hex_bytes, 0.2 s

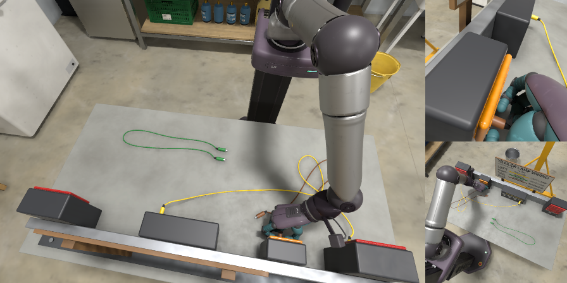R 173 741 79, -7 91 -40, -98 0 18, 14, tips 18 27 106, 17 67 108, 7 43 71, -10 41 61, -22 40 55. Base. Camera 772, -3 87 49, 100 3 0

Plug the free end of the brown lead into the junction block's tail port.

7B280D7167DA81984CDF47FE80D8038008008008007FA81E8008048107F880080E800800800
